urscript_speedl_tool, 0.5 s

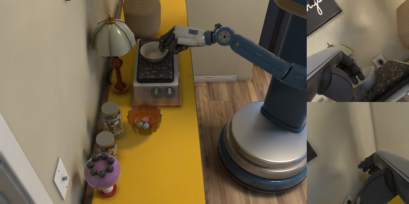R -47 585 1308, -73 66 -17, -23 0 97, 136, tips 21 -15 175, 30 148 177, 6 149 178, -18 150 173, -40 147 146. L 31 932 1199, -62 78 10, 77 62 -13, 18, tips 21 -47 177, 34 -86 178, 8 -86 178, -14 -57 89, -31 -55 81. Camera 1972, -3 73 68, 100 4 0

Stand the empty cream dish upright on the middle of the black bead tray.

speedl(in_tool([0.000, 0.000, 0.000, 0.00, 0.00, 0.00]), a=5) # right
rq_move(0) # right
set_thumb([0.000, 0.000, 0.000]) # right
set_index([0.000, 0.000, 0.000]) # right
set_middle([0.000, 0.000, 0.000]) # right
set_ring([0.000, 0.000, 0.000]) # right
set_little([0.000, 0.000, 0.000]) # right
speedl(in_tool([-0.001, 0.005, -0.132, 0.00, 0.00, 0.00]), a=5) # left
rq_move(177) # left
set_thumb([-0.001, 0.024, 0.001]) # left
set_index([0.000, -0.026, 0.001]) # left
set_middle([0.001, -0.024, 0.001]) # left
set_ring([0.001, 0.001, 0.008]) # left
set_little([-0.001, 0.000, 0.004]) # left
